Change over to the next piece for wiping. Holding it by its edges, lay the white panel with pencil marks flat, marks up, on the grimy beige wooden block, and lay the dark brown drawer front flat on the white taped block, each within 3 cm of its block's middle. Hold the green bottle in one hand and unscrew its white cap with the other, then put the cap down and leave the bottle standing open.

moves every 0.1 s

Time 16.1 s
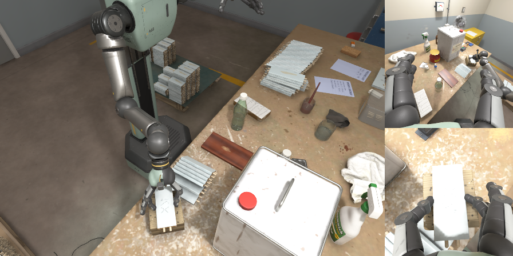C549 R480712342508581442401498483059t500462644i523579645m500538646r477579645e429694446 L548605491511536407401493486126t500576645i523426647m500426647r477397629e569618612

Rt500510499m500485498
Rt500499500i500501500m500500501r500501500
R499498500i500501500r500501500
Rt500499500m500499500
R499497501t500499500m500499499
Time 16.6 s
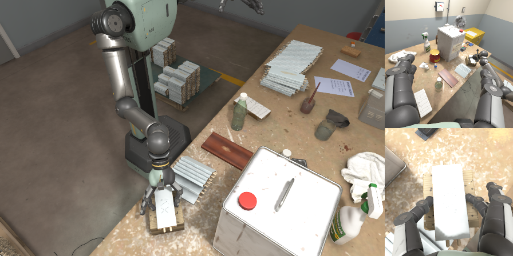C549 R480712342508581442401498483063t500460645i523579645m500541647r477579645e429694446 L548605491511536407401493486126t500576645i523426647m500426647r477397629e569618612

R500491501t500497500m500501499
R501484503t500493499i500507496m500505499r500507496
R506476509500498500500t500490500i500513492m500509500r500513492
R512473517500495500500t500489500i500517489m500511500r500517489
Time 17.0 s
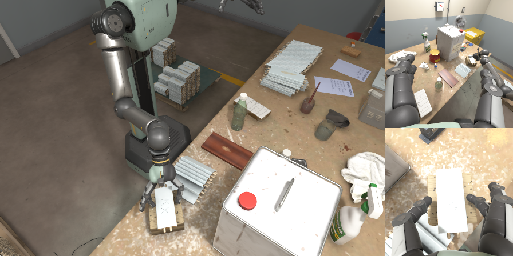C549 R482706344509581442402498482073t500454644i523585642m500545646r477585642e428692444 L548605491511536407401493486126t500576645i523426647m500426647r477397629e569618612

R522481528500492500500t500488500i500513491m500511500r500513491
R529492537501489501500t500488500i500511492m500511500r500511492
R533500542501488501500t500488500m500511500
R533503542501488500500t500488500i500504496m500511500r500504496
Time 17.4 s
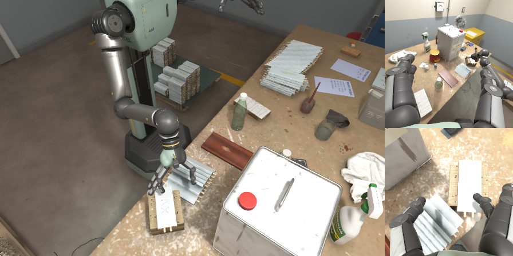C549 R494701358517581444405497468101t500441645i523601631m500559647r477601631e428694446 L548605491511536407401493486126t500576645i523426647m500426647r477397629e569618612

R532505541501488500500t500490501m500511500
R533505542500487500500t500492501i500501499m500509500r500501499
R533505541500487500500t500493500
R532506541501488500500i500503498r500503498
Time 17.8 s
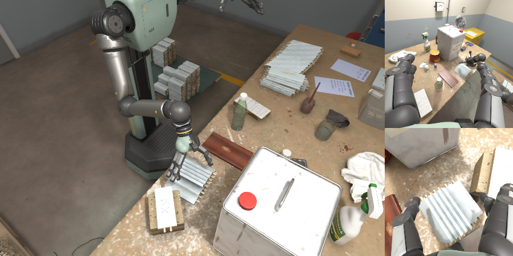C549 R508703376526581448413497451124t500430646i523600632m500571647r477600632e430698452 L548605491511536407401493486126t500576645i523426647m500426647r477397629e569618612

R533507542501488500500i500504497r500504497
R532507541501488500500i500502498r500502498
R533507541500487500500
R533507541500488500500i500501499r500501499
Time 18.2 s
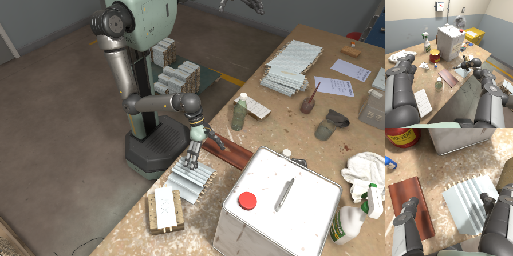C549 R523707394535582455423497436126t500427645i523601631m500572647r477601631e434700459 L548605491511536407401493486126t500576645i523426647m500426647r477397629e569618612

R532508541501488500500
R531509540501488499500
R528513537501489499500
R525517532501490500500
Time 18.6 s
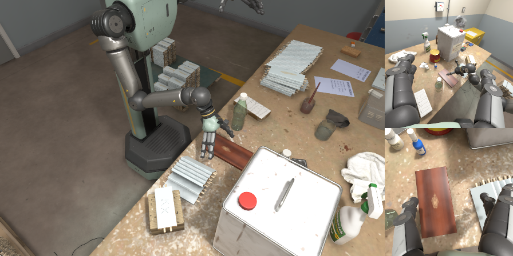C549 R536710409542582461434498425126t500427645i523601631m500572647r477601631e440702467 L548605492511536407401493486126t500576645i523426647m500426647r477397629e569618612

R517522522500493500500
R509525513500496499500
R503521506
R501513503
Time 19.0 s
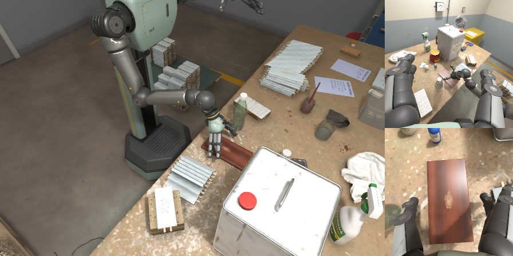C549 R543721418545582466442498419126t500427645i523601631m500572647r477601631e441703475 L549605492511536407401493486126t500576645i523426647m500426647r477397629e569618612

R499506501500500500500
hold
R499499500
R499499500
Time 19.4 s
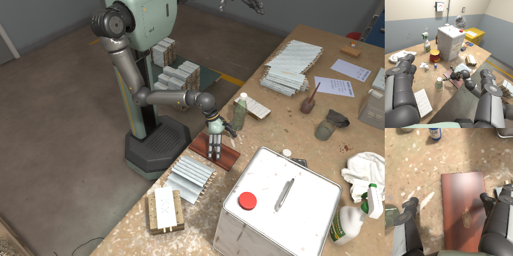C549 R544723419545582466442498419126t500427645i523601631m500572647r477601631e441704476 L548605492511536407401493486126t500576645i523426647m500426647r477397629e569618612

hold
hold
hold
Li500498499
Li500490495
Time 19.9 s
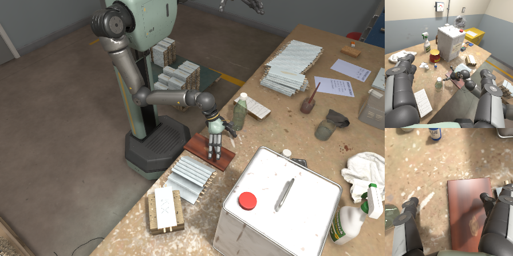C549 R544723419545582466442498419126t500427645i523601631m500572647r477601631e441704476 L548605492511536407401493486126t500576645i523426646m500426647r477397629e569618612

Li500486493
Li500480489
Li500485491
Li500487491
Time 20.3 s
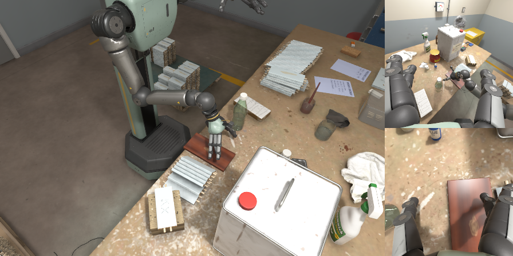C549 R544723419545582466442498419126t500427645i523601631m500572647r477601631e441704476 L548605492511536407401493486126t500576645i523406636m500426647r477397629e569618612

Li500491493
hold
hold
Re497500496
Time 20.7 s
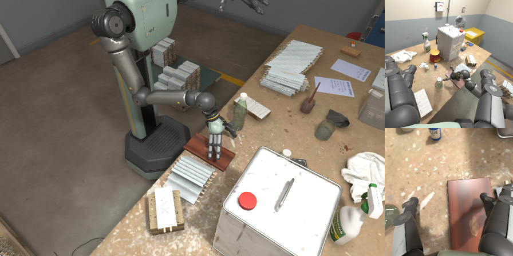C549 R544723419545582466442498419126t500427645i523601631m500572647r477601631e441704476 L548605492511536407401493486126t500576645i523398630m500426647r477397629e569618612

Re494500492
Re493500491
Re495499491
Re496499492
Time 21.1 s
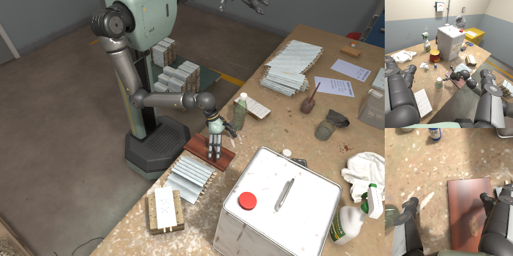C549 R544723419545582465441498419126t500427645i523601631m500572647r477601631e438704472 L548605492511536407401493486126t500576645i523399630m500426647r477397629e569618612

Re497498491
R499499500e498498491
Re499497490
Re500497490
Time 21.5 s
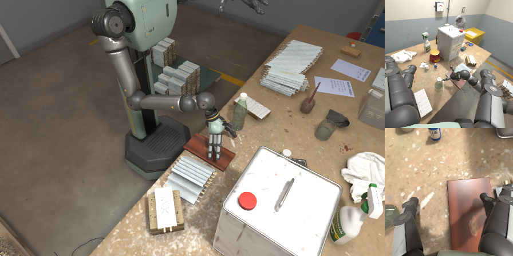C549 R544723419545582465442498419126t500427645i523601631m500572647r477601631e436703467 L548605492511536407401493486126t500576645i523399630m500426647r477397629e569618612

R500495499501500499500 Lt500499500m500501500
R501488499501500498500e506498499 Lt500493503i500501500m500512504r500502501
R505481498501500495500e507498501 L498502498t500499500i500499499m500501500r500501500
R511476494501502490500e508499503 L496508494t500495502m500508503r500501500
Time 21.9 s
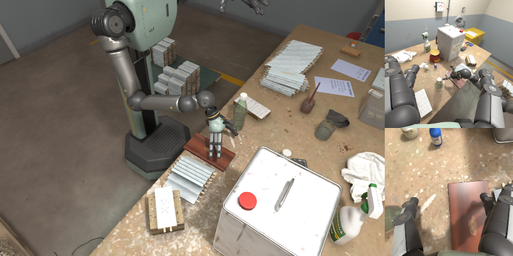C549 R544720418547581466441500419126t500427645i523601631m500572647r477601631e437702466 L548605491511536407401493486124t500573646i523400632m500431648r477399630e569619612

R516475491501502486500e507500505 L494516486500499501500t500486504i500500499m500521504r500503503
R519478489501503484500e505499502 L492525479501499502500t500501499i500497497m500499499r500498499
R520480487502503482500e503499500 L489532474501498502500t500495501i500499499m500508501r500502502
R519482486502503482500e503499499 L487537471501497502500t500507497m500486496r500498498
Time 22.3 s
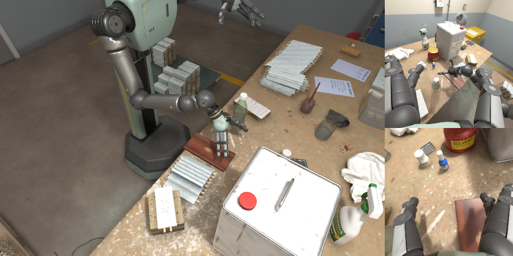C549 R553709413564569465440516422126t500427645i523601631m500572647r477601631e440702468 L546615483512537408402491484111t500568647i523402633m500439650r477399630e570623604

R518482485500503482500e502500500 L485540470501496501500
R515482484499503482500e501500500 L484540471501496501500i500496496
R507482481498501482500e496501500 L483540472501495501500m500496498r500499499
R496482478495500483500e489503499 L483540473501495501500
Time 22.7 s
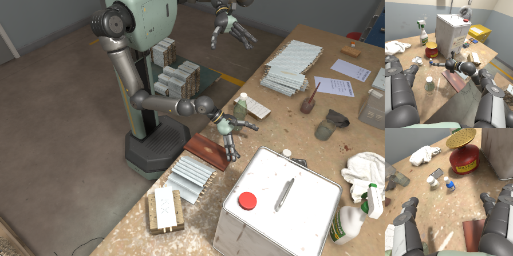C549 R560700406579549463444532423126t500427645i523601631m500572647r477601631e440702468 L540633470517539409403489478125t500572646i523402633m500429647r477397629e571631588

R479487477492498486500e473504492 L483540473502494501500
R462493480488495490500e457505489 L483541473503494501500
R451499485487493495500e450505492 L483539473503494500500i500496496
R446503492488492497500e448503496 L483542473503493501500
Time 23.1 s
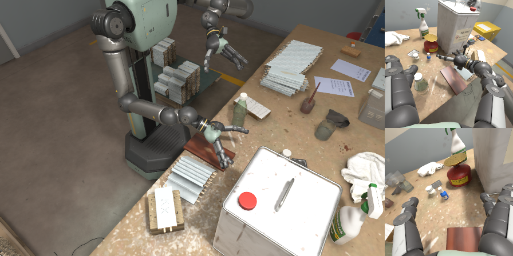C549 R550697398586533461452528417126t500427645i523601631m500572647r477601631e423704465 L534649459522542412405488470126t500573645i523403634m500429647r477397629e568640572

R446506497489492499500e447500498 L485541473503492501500
R448507501490492500500e449496499 L488541474504492501500
R449507505492492501500e450493500 L489541474505493501500i500496497
R449507508494492503500 L491540474506493502500
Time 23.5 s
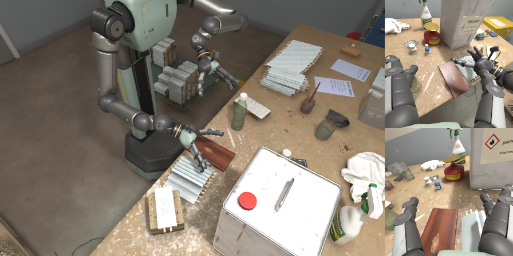C549 R524700397591526468464514408126t500427645i523601631m500572647r477601631e400703465 L528670445532548419410489458126t500573645i523403634m500429647r477397629e560649556

R449506511495492504500 L493541474508492502500
R450504513495492504500 L495540474509491503500i500496496
R451503516497492506500 L497541473511491504500
R450502519498492507500 L500540472512491505500i500496497e467510464
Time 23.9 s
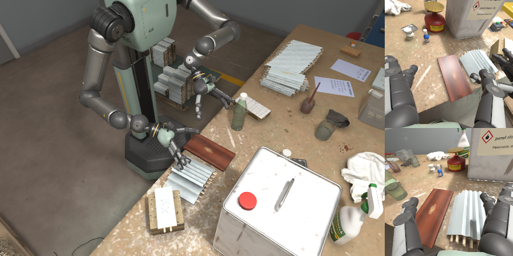C549 R501703403592531477474505403126t500427645i523601631m500572647r477601631e379696467 L526689433540560431417492445126t500573645i523401632m500429647r477397629e548654540

R451501520499492508500 L503538473513491505500i500497498e466506465
R452499521499492509500 L505537475514491505500i500497497
R454498521499493509500 L506536478513492505500
R457498520500494509500 L506536481511493505500i500498498
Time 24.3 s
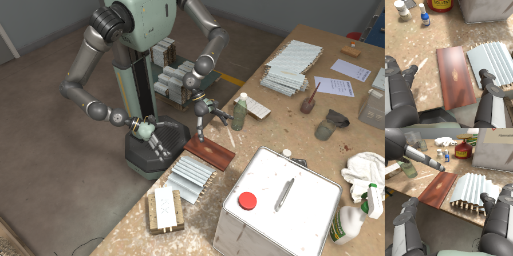C549 R480704412590542487485501401126t500427645i523601631m500572647r477601631e361686471 L528706421542576450425498434126t500573645i523400631m500429647r477397629e533654525

R464497518500495507500 L505534487508495504500
R475497513500497505500 L504529493504498502500
R487498507500498503500 L503522497502499501500
R495498504500499502500 L502516499
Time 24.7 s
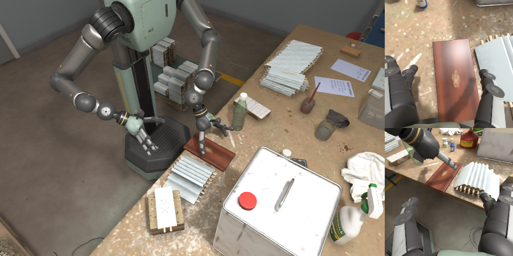C549 R469703417587549492491500400126t500427645i523601631m500572647r477601631e353679474 L529720417542582460429502430126t500573645i523399631m500429647r477397629e525653519

R499499501 L500509500
L500503501500500500500
hold
hold
